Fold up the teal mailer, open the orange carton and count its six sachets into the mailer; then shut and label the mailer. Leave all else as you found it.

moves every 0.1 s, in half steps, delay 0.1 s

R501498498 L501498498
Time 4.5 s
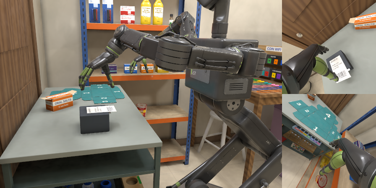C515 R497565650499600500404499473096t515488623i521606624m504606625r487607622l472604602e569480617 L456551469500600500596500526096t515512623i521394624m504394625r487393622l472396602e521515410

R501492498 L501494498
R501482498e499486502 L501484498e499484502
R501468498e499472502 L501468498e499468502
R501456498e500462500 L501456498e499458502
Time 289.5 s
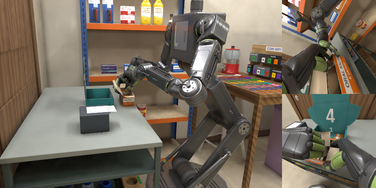C515 R476579561516575435403500476054t513512624i523581625m506582625r490543556l478541551e540559655 L480575555451583527516539409000t515464624i516442626m507457575r490460566l479461560e550555461

hold
L502494497
L502488497
L502490501
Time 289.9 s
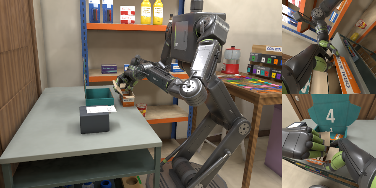C515 R476578560516574435403500476054t515512624i523581626m506581625r490543556l478541551e540559655 L480573555451583527516538409000t515464624i516443625m507457575r490460566l479461560e550554460

L500496504i500499500
L500502504
L501508503
L501510503
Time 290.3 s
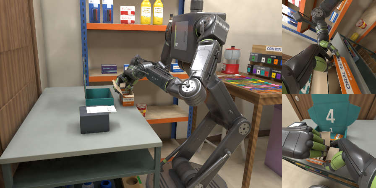C515 R476579561516575435403500476054t514512624i523581626m506581625r490543556l478541551e540559655 L480574555451583526516538409000t515464624i516444625m507457575r490460566l479461560e549555461

L501512503i500497501
L502514501
L502514501i499496501
Rt506515499 L502512501
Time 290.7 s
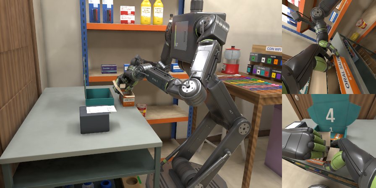C515 R476579561516575436403501476054t512512624i523581626m506582625r490543556l478541551e541559655 L479575556451583527516539409000t515464624i516443625m507457575r490460566l479461560e550555461

hold
hold
Lt500495500i500497501
Li500498500
Rt508516498m499491498
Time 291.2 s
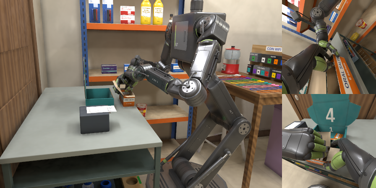C515 R476579561516575436403501476054t512512624i523581626m506582625r490543556l478541551e541559655 L479575556451583527516539409000t515460624i516444625m507457575r490460566l479461560e550555461

Lt500500499i500499501
Lt500496498i500504499m500500499r500500499l500500499
Lt501494498i501505499m500500497r500500497l501500497
hold
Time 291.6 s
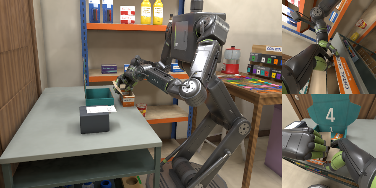C515 R476579561516575436403501476054t514512624i523581626m505582625r490543556l478541551e541559655 L479575556451583527516539409000t515459623i516445624m507457573r490460565l479461559e550555461

Lm500500497r500500497l501500497
Lm500500497r500499498l500499498
Lr500499498
Lm500500498
L502498497
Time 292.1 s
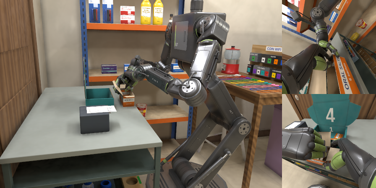C515 R476579561516575436403501476054t514512624i523581626m505582625r490543556l478541551e541559655 L479575556451583527516539409000t515458624i516445624m507457569r490459562l479460556e550555462

L505476492
L506452487
L504434483r500500499
Rt499515498m500493499 L500422478499500497500t500495498i500505498m500500499l500500499
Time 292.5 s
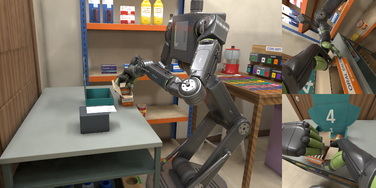C515 R476578560516574435403500476054t519512624i523582626m505581625r490543556l478541551e540559655 L480568554451583527516538409000t516457623i517446624m507456569r490459562l479460556e549554460

L497412475499500494500t500499501i500501501m499500505r500501505l500501504
L495428478500500493500
L496466488t500499501i500502501
Rt499515498 L499492497t500498499i500503499
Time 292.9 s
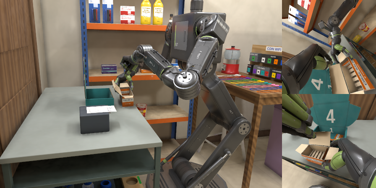C515 R476578560516574435403500476054t518512624i523582626m506581625r490543556l478541551e540559655 L479553549454585526517537409000t515458625i516445626m506457573r490460566l479461559e543546456

Lt500491497i501509497m500500499r500499499l500500499
Lt501486495i502513495m500500498r500500498l501500498
L503510502t501489496i502510496r500500498
L505526508501500503500t501498498i501503498m501500500l501500500
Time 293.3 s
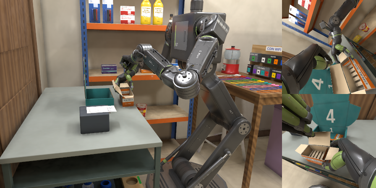C515 R476578560516575435403500476054t517512624i523582626m506581625r490543556l478541551e540559655 L479554550455585526517537409000t515457624i516447625m506456572r490460565l479461558e542546456

Rt499515498 L505536510t501506500i500497500m500500502r500500501l500500501
L504538509501500503500t500508500i499495501r500500502l500500502
L504536509501500503500i499496501
L504538512501500503500t500503500
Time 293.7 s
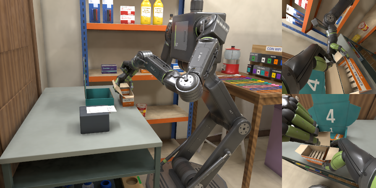C515 R476578560516575435403500476054t515512624i523582626m506581625r490543556l478541551e540559655 L480561552453584527517538409000t515463624i516443626m506457574r490460566l479461559e545549457

L504538512500500504500
L505536510
L503524507
hold
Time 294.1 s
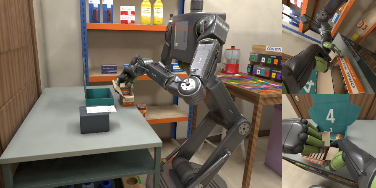C515 R476578560516575435403500476054t515512624i523582626m506581625r490543556l478541551e540559655 L480570554451583526516538409000t515464624i516442626m506456574r490460566l479461560e548553460

hold
hold
Rt499515498m501492498
hold
hold
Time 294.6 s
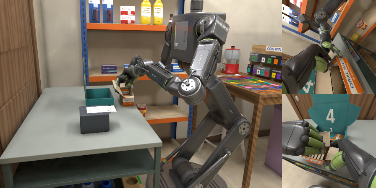C515 R476578560516575435403500476054t514512624i524581626m507582625r490543556l478541551e540559655 L480570554451583526516538409000t515464624i516442626m506456574r490460566l479461560e548553460

L500506504
L497514508500502500500
L498516506
L501514503
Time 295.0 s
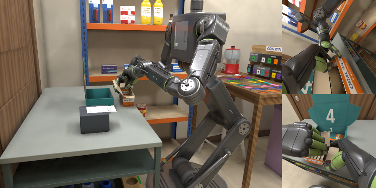C515 R476579560516575435403500476054t513512624i524581626m507582625r490543556l478541551e540559655 L479572556452583527515538409000t515464624i516443626m506456574r490460566l479461560e548554461

L502514501
Rt503515499m499492499 L502512501
Li500498500
Rt506515499 L502504501
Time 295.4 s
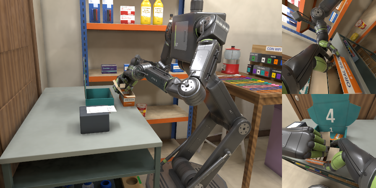C515 R476579561516575435403500476054t511512624i523581626m506582625r490543556l478541551e540559655 L479575556452583527515538409000t515464624i516444625m506456574r490460566l479461560e549554461

Li500497500
hold
L502504501i499496501
L502510501
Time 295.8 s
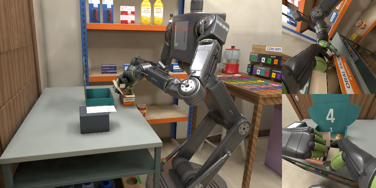C515 R476579561516575435403500476054t513512624i523581626m506582625r490543556l478541551e540559655 L479575556452583527515538409000t515464624i516444624m506456574r490460566l479461560e549554461

L502514504i499495502
L503512502
hold
Rt506516498i499493499
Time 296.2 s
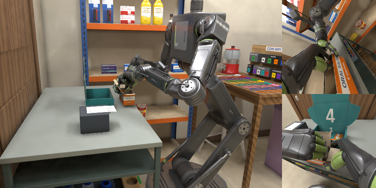C515 R476579561516575435403500476055t512512624i523581626m506582625r490543556l478541551e540559655 L479576556451583527515539409000t515464624i516443625m506456574r490460566l479461560e549554461

Li499496501
Lt500496501i500497501
Lt500496500i500498500
Lt500495500i500499500
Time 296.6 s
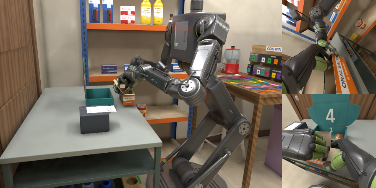C515 R476579561516575435403500476055t513512624i522582625m506582625r490543556l478541551e540559655 L479576556451583527515539409000t515462625i516443625m506456574r490460566l479461560e549554461

Lt500498499i500501500
Lt501494498i501505499m500500499r500500499l500500499
Rt507516498 Lt501489496i502511496m500500497r500500497l500500497
Lt502485494i503515494
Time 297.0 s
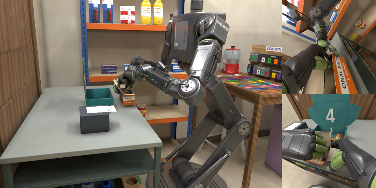C515 R476579561516575435403500476055t514512624i522582625m506582625r490543556l478541551e540559655 L479576556451583527515539409000t515460624i516444625m506456573r490460565l479461559e549554461

Lt501485494m500500497r500500497l501500497
Li502513495m500500497r500500497l501499497
Lm500500497r500500497
Rt504516498 Lm500500497r500500497l500500498
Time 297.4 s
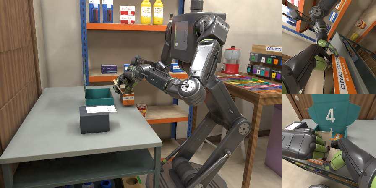C515 R476579561516575435403500476054t515512624i522581625m506581625r490543556l478541551e541559655 L479576556451583527515539409000t515459624i516445625m506456569r490460561l479460555e549554461

Lt502486495m500500497r500500497l500500498
L502502501
L502484497m500500497r500499498l500499498
L505460492
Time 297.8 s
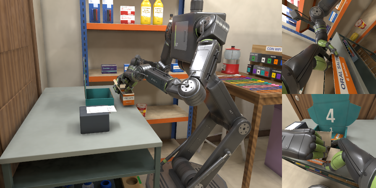C515 R476579560516575435403500476054t515512624i522581625m506581625r490543556l478541551e541559655 L479576556452583527515538409000t515460624i516445625m506456566r491460559l479460553e549554461

L506438487m500500497r499499498
Rt499516499 L502426482499500497500
L499418476499500494500m500499498r499499499l500499499
L494412472500500493500
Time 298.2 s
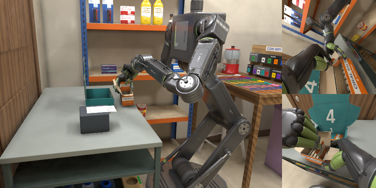C515 R476578560516574435403500476054t517512625i523582625m506581625r490543556l478541551e540559655 L480560552453584527516538409000t515460624i516445625m506456563r490459557l478459551e544549457

L481420471501500491500
Rt499516498i500493500 L462434471503502488500r500498499
L441460474506504487500e462468500
L424484478509504489500e468484513
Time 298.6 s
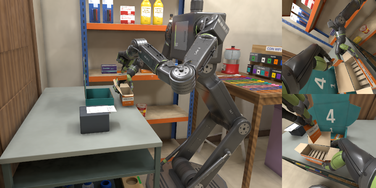C515 R476578560516575435403500476054t516512625i523582626m506581625r490543556l478541551e540559655 L472546546461587529518538409000t515460624i516445625m506455563r490457556l478458551e535539454

L419514482510506495500
L422534485509506501500
L429554488506506509500
L437568491506506513500
